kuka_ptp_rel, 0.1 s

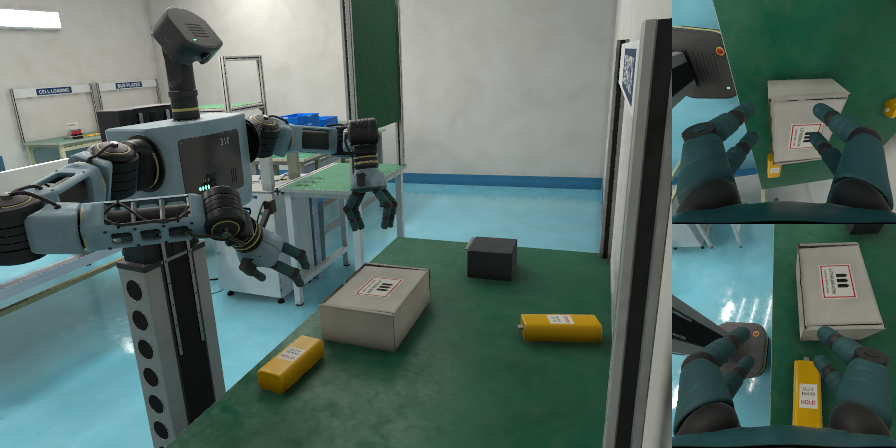R joints 69 74 -75 121 118 -60 33, 389 -136 174, -5 70 -72, 100 6 -1, 69, tips 19 -43 131, 19 42 131, -19 42 131, -19 -43 131. L joints 64 64 -59 126 -97 88 62, 422 192 175, 15 -19 -97, 99 9 14, 59, tips 18 38 131, 19 -38 131, -19 -38 131, -19 38 131. Torso joints 690. Base. Camera 976 -894 543, -50 82 -29, 86 50 -7

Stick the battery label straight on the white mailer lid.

R: PTP_REL {A1 -0.01, A2 0.00, A3 0.00, A4 -0.05, A5 0.03, A6 -0.01, A7 -0.06}
R: GRIP(68.6)
L: PTP_REL {A1 0.06, A2 0.01, A3 0.05, A4 0.05, A5 0.08, A6 0.09, A7 0.04}
L: GRIP(59.8)
